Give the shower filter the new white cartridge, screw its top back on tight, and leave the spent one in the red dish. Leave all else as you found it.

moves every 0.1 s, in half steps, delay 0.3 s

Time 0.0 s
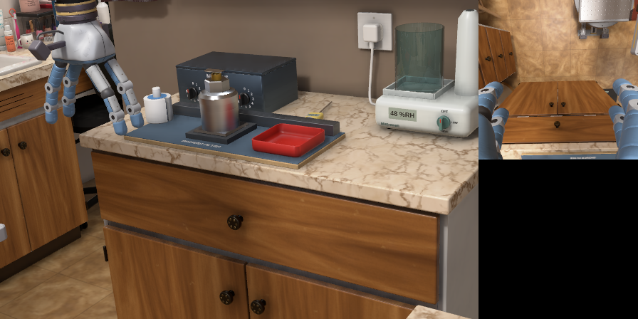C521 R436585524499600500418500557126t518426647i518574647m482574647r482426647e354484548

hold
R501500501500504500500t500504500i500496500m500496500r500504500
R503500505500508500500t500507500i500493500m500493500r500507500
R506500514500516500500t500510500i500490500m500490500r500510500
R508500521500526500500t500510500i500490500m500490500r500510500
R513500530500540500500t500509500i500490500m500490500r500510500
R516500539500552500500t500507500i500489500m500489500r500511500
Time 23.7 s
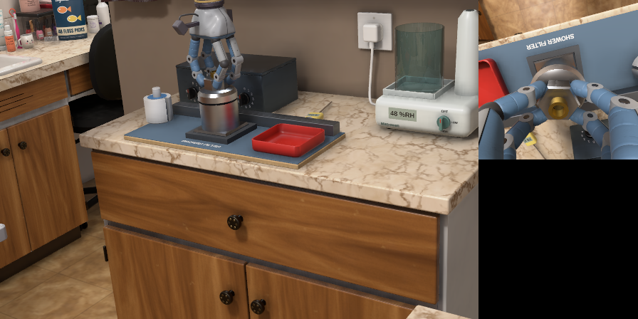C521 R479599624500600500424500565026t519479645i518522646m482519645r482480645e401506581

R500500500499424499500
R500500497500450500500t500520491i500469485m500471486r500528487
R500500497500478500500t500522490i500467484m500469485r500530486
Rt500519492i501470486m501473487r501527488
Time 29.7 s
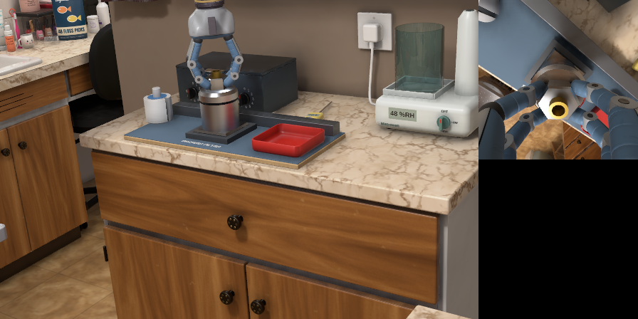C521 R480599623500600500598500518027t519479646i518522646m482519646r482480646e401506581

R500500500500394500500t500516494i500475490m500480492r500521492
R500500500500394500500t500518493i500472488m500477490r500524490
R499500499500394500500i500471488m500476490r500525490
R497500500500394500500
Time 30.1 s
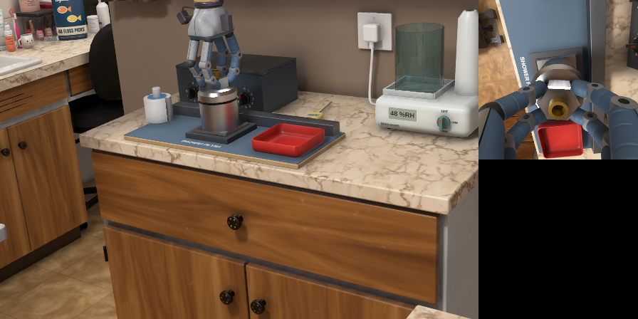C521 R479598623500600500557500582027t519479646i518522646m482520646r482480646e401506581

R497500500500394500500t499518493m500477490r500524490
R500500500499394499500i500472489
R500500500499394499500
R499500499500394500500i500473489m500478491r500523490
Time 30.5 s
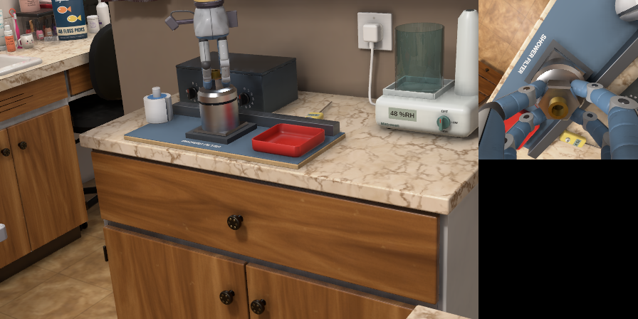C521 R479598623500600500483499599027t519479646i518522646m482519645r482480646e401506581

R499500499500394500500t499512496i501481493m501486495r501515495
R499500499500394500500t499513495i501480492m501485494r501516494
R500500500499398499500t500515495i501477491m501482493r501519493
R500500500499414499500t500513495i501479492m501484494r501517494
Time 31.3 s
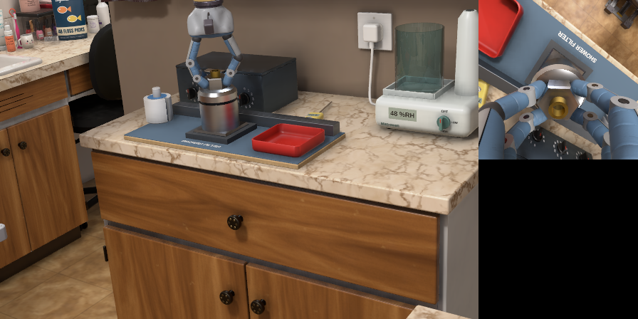C521 R479598624500600500401500490027t519479646i518522646m482520646r482480646e401506581

R500492500t500518492i501472488m501477490r501524490
R500494500t500513496i501480493m501485495r501516495
Ri501480493m501485495r501516495
Rt499513495i501479492m501484494r501516494
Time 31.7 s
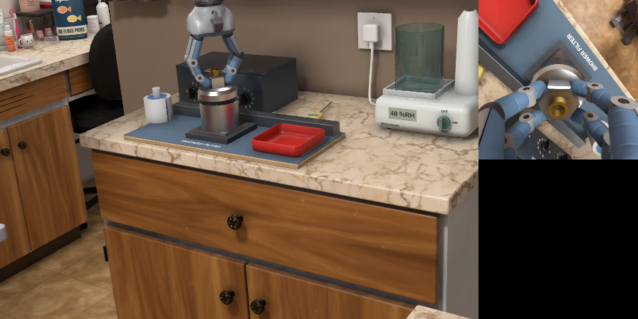C521 R479597623500600500403500474027t518479646i518522646m482520645r482480646e401506581

Rm501484494r501517494
R500498500t499513495i501480493m501485495r501516494
R500486500500502500500
R499474501500506500500
R493472505500520500500
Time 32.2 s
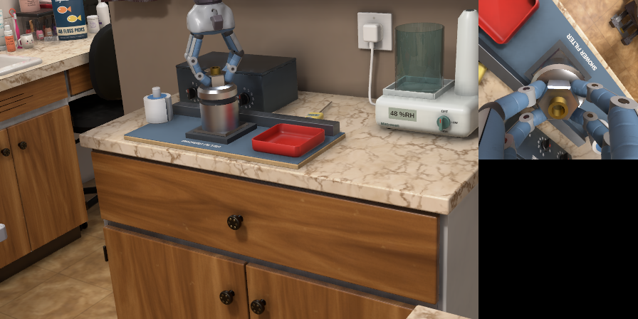C521 R479597623500600500403500475027t518479646i518522646m482520646r482480646e400506581

R485480508500538500500t500515494i501477491m501481493r501519493
R474490514500562500500t500517493i501474489m501479491r501522491
R466496517500584500500t500519492i501472488m501476490r501524490
R461500519501600501500i501472488m501477490r501524490
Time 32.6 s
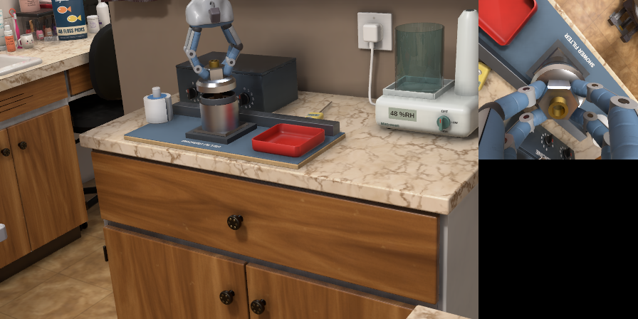C521 R479593624500600500402500481027t518479646i518522646m482520646r482480646e399505581

R457500521501608501500i501471488m501476490r501524490
R454498521500612503500i501471488m501477490r501524490
R456500522499614501500
R456510522499614501500
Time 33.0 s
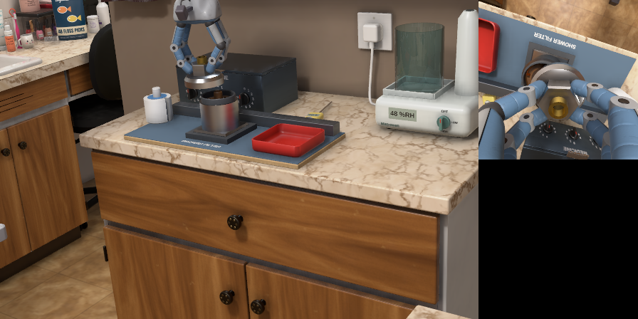C521 R472591627500600500407500538027t519479646i518522646m482519646r482480646e394502581

R456526522501610501500i501472488m501477490r501524490
R461554519501600501500
R467578516500586500500
R474590511499564501500
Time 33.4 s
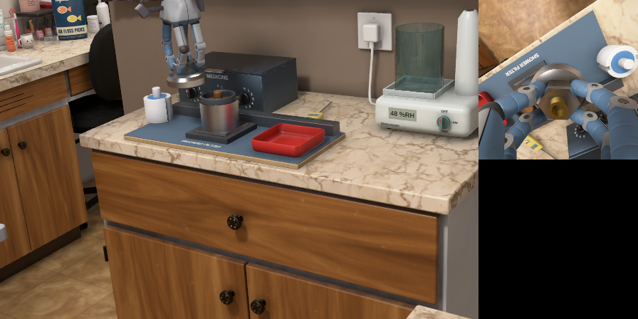C521 R462592632500600500466500594027t519479646i518522646m482519646r482480646e389499582

R482586505500542500500
R492566503500522500500
R497542500
R500522500
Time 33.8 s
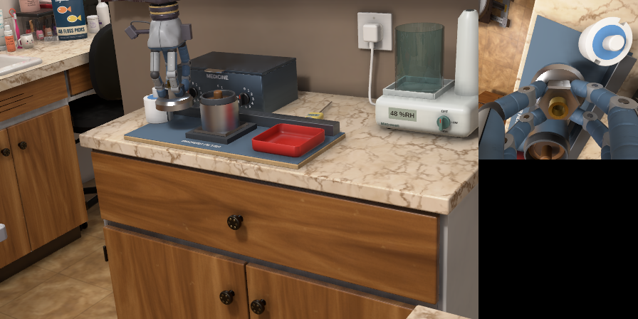C521 R455607635500600499527501596027t519479646i518522646m482519646r482480646e389501585

R500510500
hold
hold
hold
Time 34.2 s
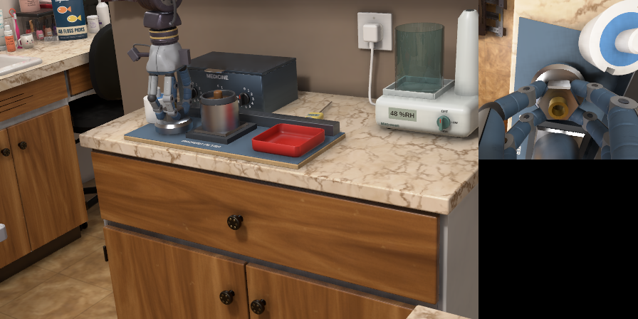C521 R454618636500600499537501593027t519479646i518522646m482519646r482480646e392503588

Rt500509497i501485495m501488496r501513496
Rt500501500i500499500m500499500r500501500
Rt500499500i500501500m500501500r500499500
hold
Rt500499500i500500499m500500499r500500499
Ri500501500m500501500r500499500
Rt500495500i500504500m500505500r500495500
Rt499492499i500507500m500509500r500491500
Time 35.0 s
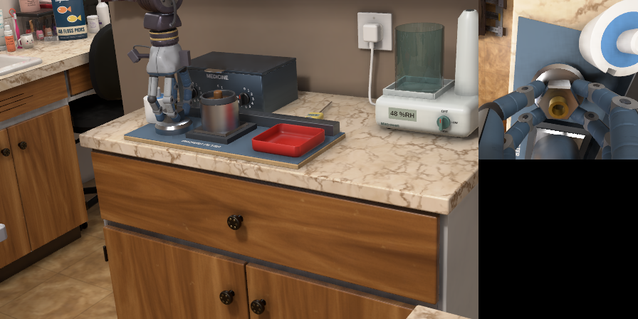C521 R454618636500600499537501593031t519477646i518524647m482521646r482478646e392504588

Rt499493500i500506500m500509501
Rt500497500i500503500m500505500r500495500
Rr500499501
hold
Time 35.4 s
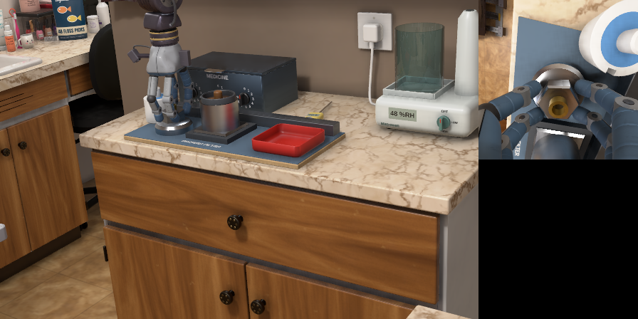C521 R454618636500600500537501593042t519471646i518529647m482527646r482472646e392504588

R500492500
R500474500
R504450498501498499500m500500501
R511428497500494497500
R526420491497484492500
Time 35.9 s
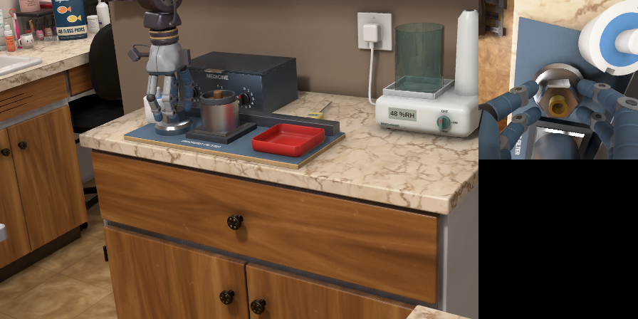C521 R454617636500600499537501593045t519470646i518531647m482530646r482470647e392503588

R547424483495470482500
R564442474494460473500
R573468469494454471500
R576488469497452470500
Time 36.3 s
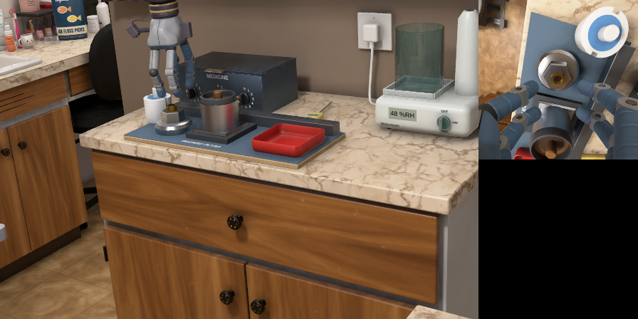C521 R458602634505600499528500596045t519470646i518531647m482530647r482470647e388500584

R575496468500454470500
R561500471503462473500
R543506479502472480500
R523508489502484489500
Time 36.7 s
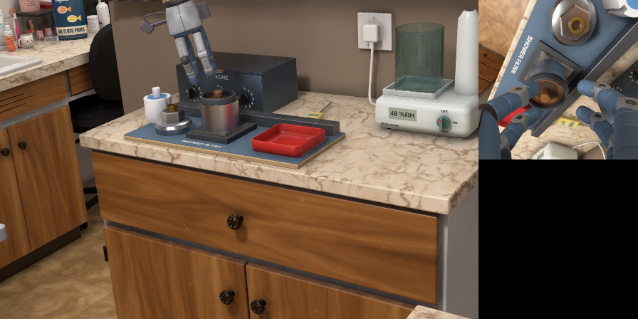C521 R474595628525597502495500600045t519470646i518531647m482530647r482470647e387498580

R510506495
hold
R500500500499500499500
hold
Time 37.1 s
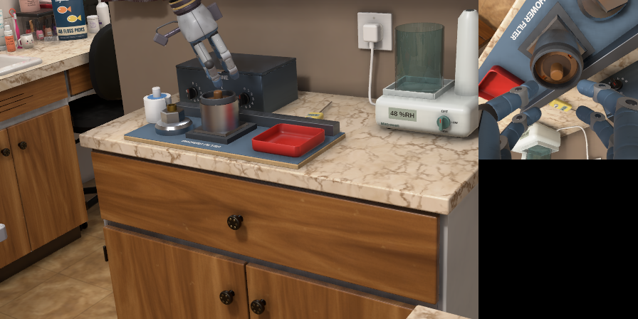C521 R483597624536593509477500597045t519470646i518531647m482530647r482470647e388497576

R499500501500500500500
hold
Rt500501500i500498500m500498500r500502500
R500504500t500505500i500495500m500494500r500506500
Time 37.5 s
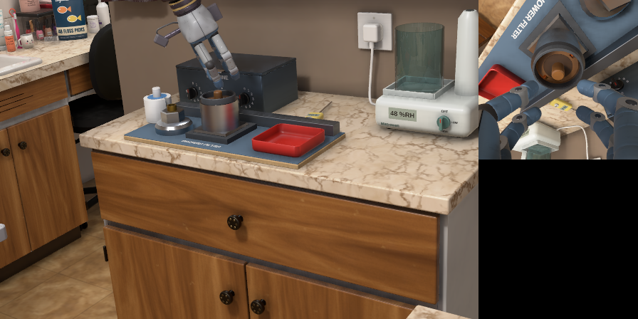C521 R483597624536593508477500597045t519470646i518531647m482530647r482470647e388497576

R500508500t500508500
R500516500t500504500i500495500m500494500r500506500
R499522499t500504500i500495500m500494500r500506500
R499524499t500503500i500495500r500504500
R500522500i500496499m500495499r500504499
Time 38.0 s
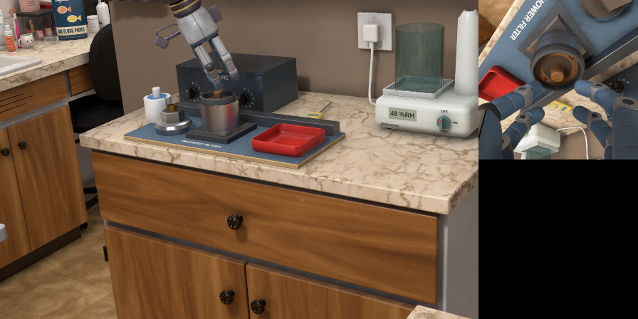C521 R483598624536593509477500597035t519475646i518526647m482525647r482475647e388497577

R500518500t500510497i500486496m500485495r500515495
R500514500t499500500i500499500m500499500r500501500
Rt500499501i500501501m500503501r500497501
Ri500505502
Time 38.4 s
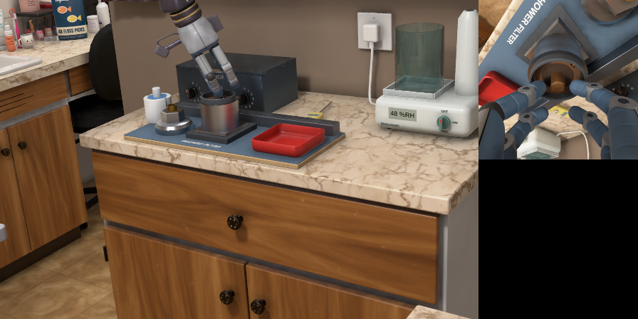C521 R483603624536593508477500597026t519479646i518521646m482520646r482480646e389498577

Rt500499501r500496501
hold
Rt500502500i500499500m500498500r500502500
Rt500505500i500495500m500495500r500505500
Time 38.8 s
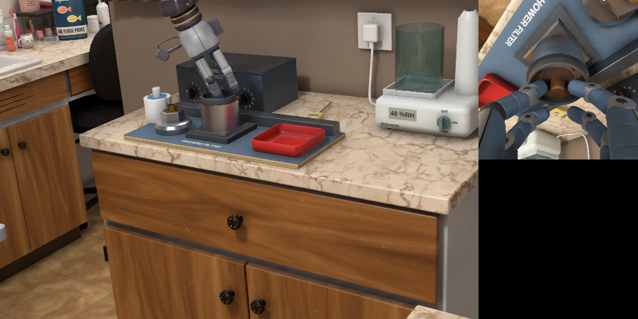C521 R483604624536593508477500597025t519479647i518520646m482520647r482480647e390499578

Rt500505500
Rt500505500i500495500m500495500r500505500
Rt500504500i500495500m500496500r500505500
Rt500505498i500494498m500494498r500506498
Rt500510495i500486494m500487494r500512494
Rt500513494i500481491m500483492r500516492
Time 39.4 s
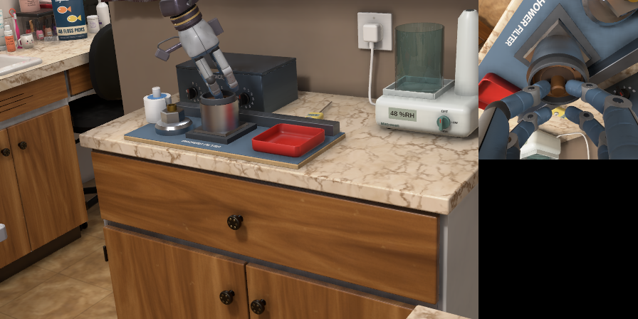C521 R483604624536593508477500597016t519484647i518516647m482515647r482484647e390499578

hold
R500498500t500514494i500481491m500489495r500511495
R500494500
hold
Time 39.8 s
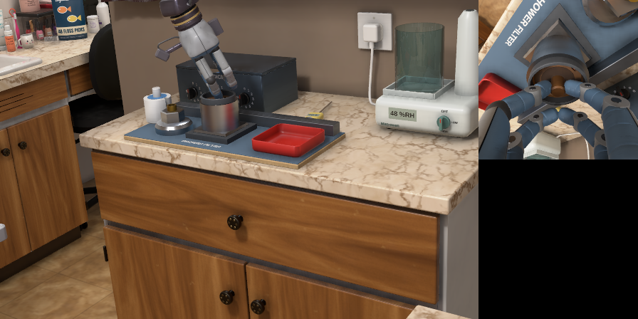C521 R483604624536593508477500597012t519486646i518514646m482506643r482494643e390499578

R500492500
R500492500
R500492500
R500494500
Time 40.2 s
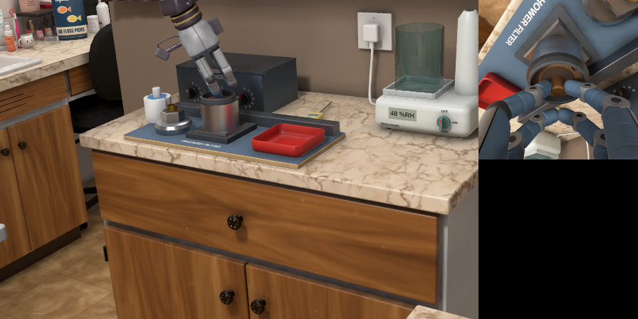C521 R483603624536593508477500597012t519486646i518514646m482505643r482494643e390498578

R500492500
R499490501
R497492500
R499494499
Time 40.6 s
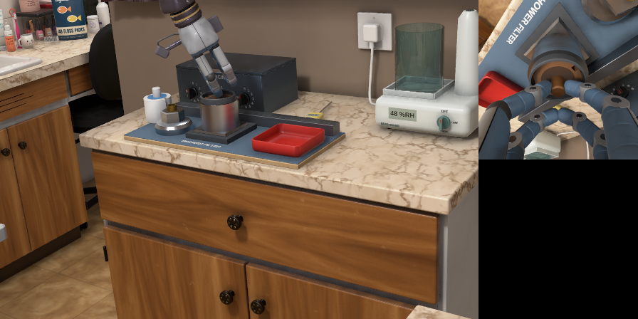C521 R483602624536593508477500597012t519486646i518514646m482505643r482494643e390498578

R500494500
R500492500
hold
R500494500
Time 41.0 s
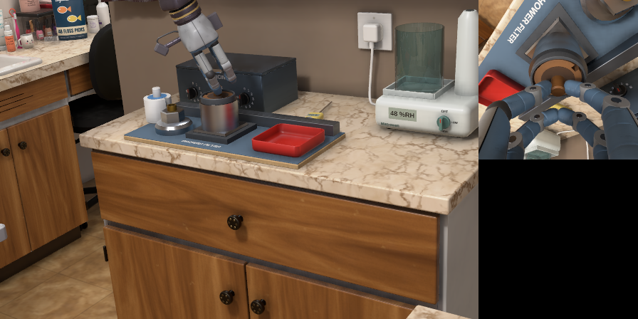C521 R483601624536593509477500597012t519486646i518514646m482505643r482494643e389498577

R500492500
R500492500
R500492500
R500494500
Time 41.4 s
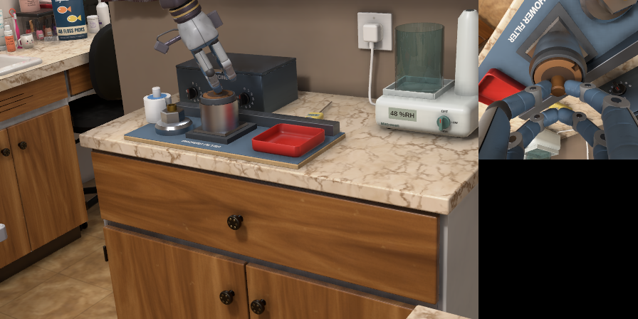C521 R483600624536593508477500597012t519486646i518514646m482505643r482494643e389498577

R500492500
hold
hold
hold
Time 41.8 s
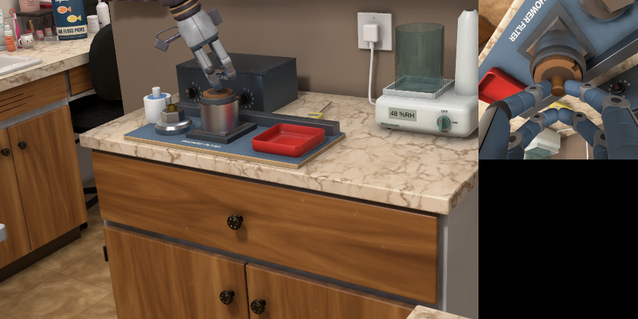C521 R483599624536593508477500597012t519486646i518514646m482505643r482494643e388497577

R499496499
R500494500
R500494500
R500494500
R500492500
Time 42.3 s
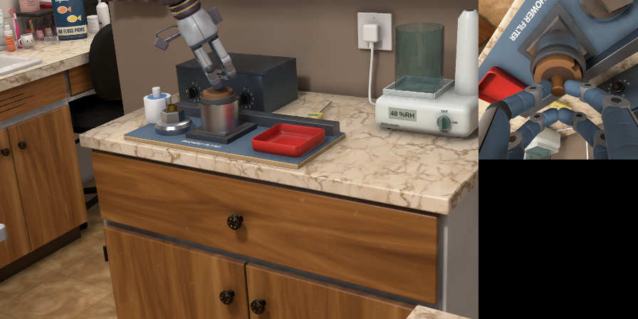C521 R483598624536593509477500597012t519486646i518514646m482505643r482494643e388497577

R500492500
R500492500
hold
R499494499
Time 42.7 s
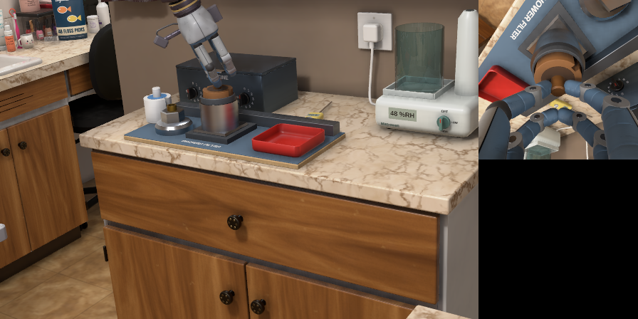C521 R483597624536593509477500597012t519486646i518514646m482505643r482494643e388497577

R499492499
R500492500
R500494500
R500494500
